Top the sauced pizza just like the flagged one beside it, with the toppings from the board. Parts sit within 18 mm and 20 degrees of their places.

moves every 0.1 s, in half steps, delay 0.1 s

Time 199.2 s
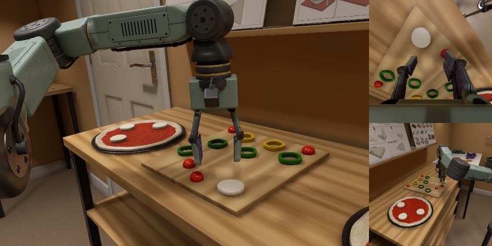C517 R513559385500600501401500515062e429502416

R515504464
R506502484
hold
hold
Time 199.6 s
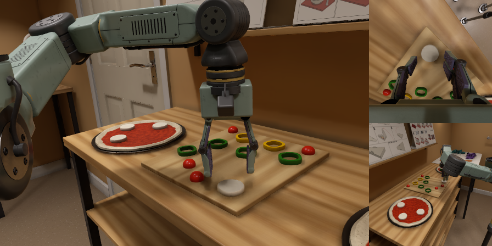C517 R516560376500600500401500515062e435501416

hold
R502516499
R502532499
R501538498
R500530500
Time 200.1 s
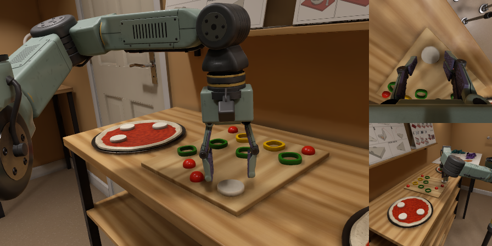C517 R517564376500600500401500515062e436503417

R500520500
R500514500500500500483
R500508500
R500504500
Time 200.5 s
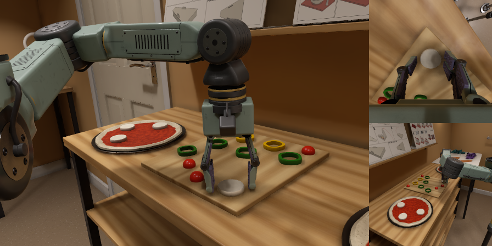C517 R517568376500600500401500515060e436504417

hold
hold
R500496500
R500490500
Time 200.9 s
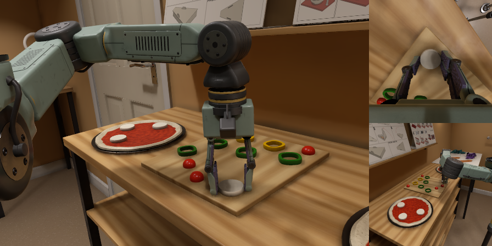C517 R517569376500600500401500515047e436504417

R500476500
R500466500
R500466500
R500472500
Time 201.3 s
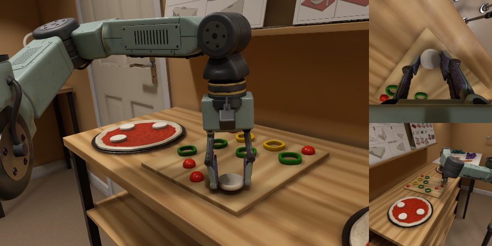C517 R517563375500600500401500515047e436502416

hold
R500494500
hold
hold
R489498520500498500500
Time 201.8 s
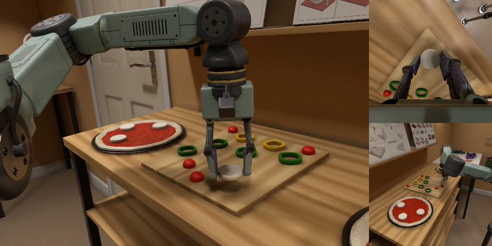C517 R517561376500600500401500515047e436501416

R477494542
R462490570500496500500
R453488587
R449492596500496500500
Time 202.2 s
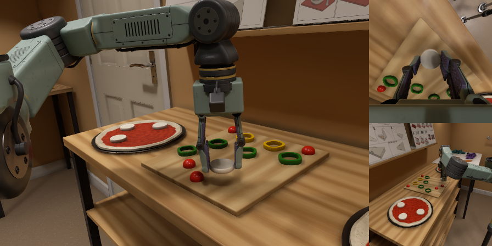C517 R511559386500600500401500513047e424503416

R446496599
R446498599500496500500
R445498597
R447500597501496502500
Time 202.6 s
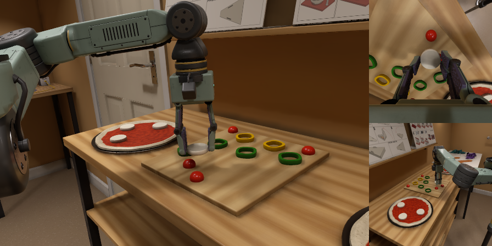C517 R500558406501600499401501511047e409508414

R445500597502496501500
R446500599502496501500
R447500595502496499500
R449500596
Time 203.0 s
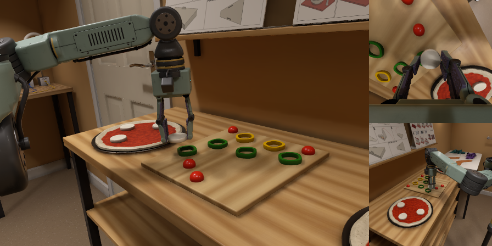C517 R490558423500600500400500509047e402510412

R448500599500496500500
R449502596501496502500
R447508595
R453524583502496501500
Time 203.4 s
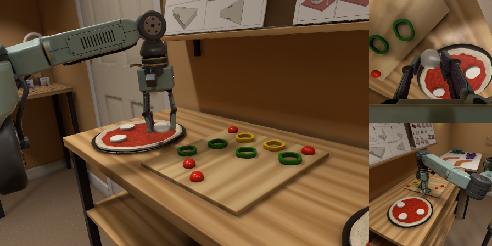C517 R478559446500600499400500506047e397513410

R468538562
R483544534
R495538512
R500528500
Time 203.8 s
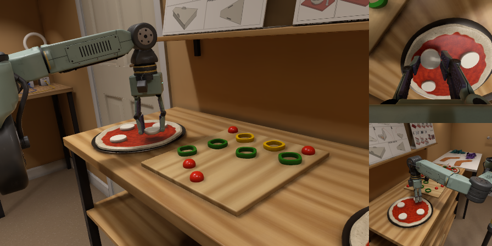C517 R472566457500600499400500504047e396518410

R502518499
R502510499
R502506499500500500509
hold
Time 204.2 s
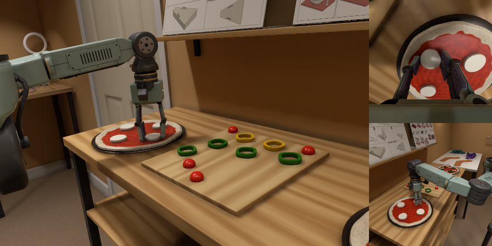C517 R472569457500600500400500504047e396519410

hold
hold
R500500500
hold
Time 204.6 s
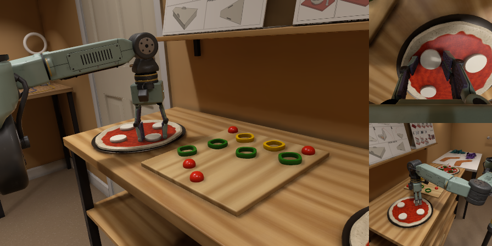C517 R472570457500600500400500504056e396519410

hold
R499488498
R503474495
R515456481
R532446459500500500505
R550454435
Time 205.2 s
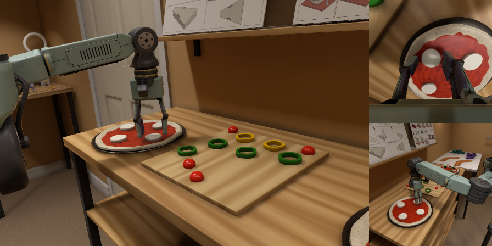C517 R473565455500600500400500504056e396517410

R562472419
R568492413
R570500411e533486511
R560506422e533490511
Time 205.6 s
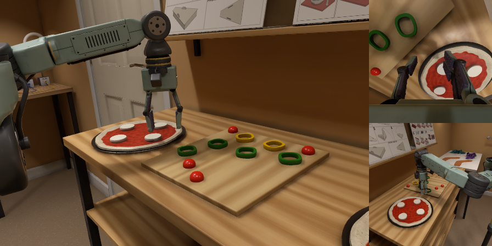C517 R485558440500600501400500504061e401512412

R550508435e530492510
R535508454
R521508471
R509504487
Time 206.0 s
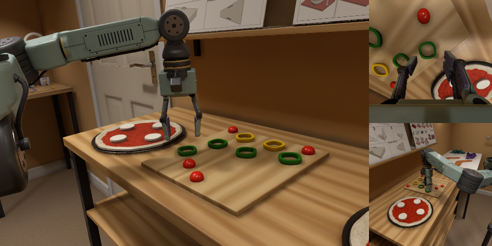C517 R496560426499600501400499504061e407510414

hold
hold
R501500502
R501504502
R501518502
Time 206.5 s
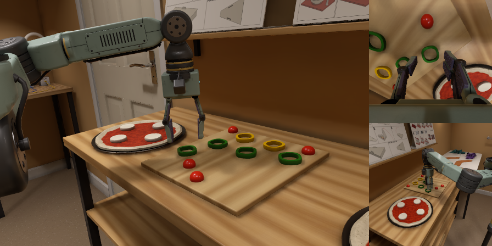C517 R497560425500600500400500504061e408510414

R501530502
R500534500
R500530500
R500522500
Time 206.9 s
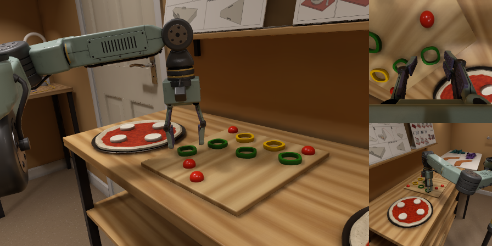C517 R497565425500600500400500504061e408512414

R500514500500500500484
R500508500
R500504500
hold
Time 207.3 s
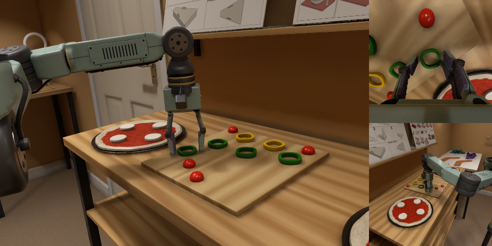C517 R497569425500600500400500504051e407514415

hold
R500496500
R500490500
R500476500500500500496
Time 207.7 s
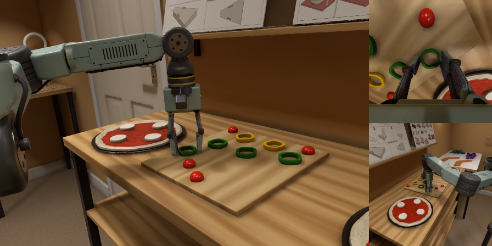C517 R497568425500600500400500504047e407514415

R500466500
R500464500
R500474500
R500484500
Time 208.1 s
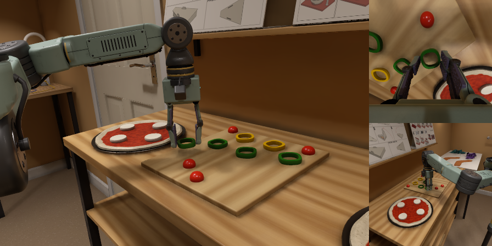C517 R497562425500600500400500504047e408511414

hold
hold
hold
R482496516
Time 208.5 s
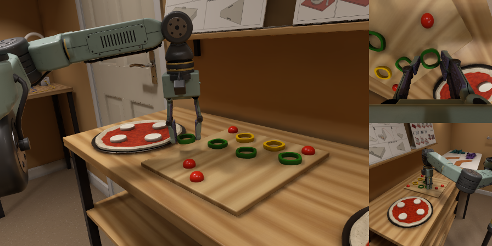C517 R497561425500600500400500504047e408510414

R462492534
R437488556
R424490568
R414492575
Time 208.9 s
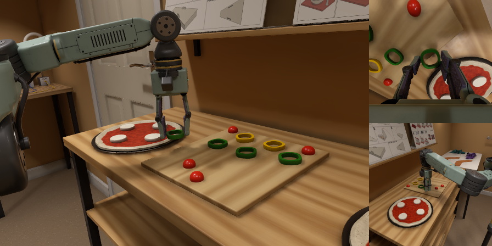C517 R486559435500600500400500504047e400511411

R412496578
R414498575
R414500575
R414500575
